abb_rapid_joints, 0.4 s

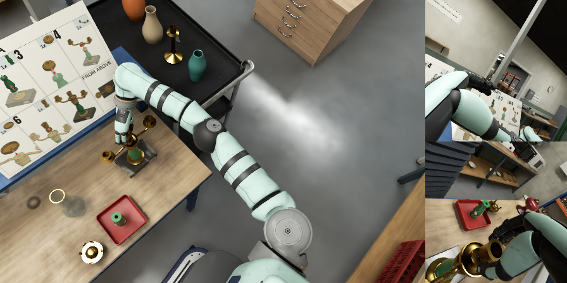R joints 79 38 -57 30 155 -121 -59, 575 -235 1084, 1 0 -100, -33 94 0, 33, tips 13 17 105, 20 62 105, 5 62 105. L joints 34 68 9 111 132 -47 65, 432 230 1434, -3 -100 -6, -96 4 -27, 81, tips 13 10 103, 18 -89 104, 3 -89 105. Torso joints 355. Base. Camera 188 -22 1952, 17 -39 -91, -80 -59 11
T_ROB_R: MoveAbsJ [78.7,37.6,-57.3,29.6,155.0,-121.4,-58.7], vmax, fine, tool0;
T_ROB_R: g_MoveTo 32.6;
T_ROB_R: Set_thumb [12.9,16.5,104.7];
T_ROB_R: Set_index [20.0,61.7,105.2];
T_ROB_R: Set_middle [5.2,61.7,105.3];
T_ROB_L: MoveAbsJ [34.4,68.5,8.6,111.5,131.9,-47.5,65.0], vmax, fine, tool0;
T_ROB_L: g_MoveTo 80.6;
T_ROB_L: Set_thumb [12.7,10.3,103.3];
T_ROB_L: Set_index [17.8,-89.0,104.3];
T_ROB_L: Set_middle [3.4,-89.5,105.3];
Set_torso [354.6];
Set_base [0.0,0.0,0.0];

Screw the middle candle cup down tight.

T_ROB_R: MoveAbsJ [78.3,37.1,-55.2,29.3,153.5,-122.3,-57.9], vmax, fine, tool0;
T_ROB_R: g_MoveTo 24.5;
T_ROB_R: Set_thumb [12.9,22.1,104.7];
T_ROB_R: Set_index [20.0,57.7,105.2];
T_ROB_R: Set_middle [5.2,57.3,105.3];
T_ROB_L: MoveAbsJ [34.5,68.4,8.5,111.4,131.9,-47.5,65.0], vmax, fine, tool0;
Set_base [0.0,-0.1,0.0];
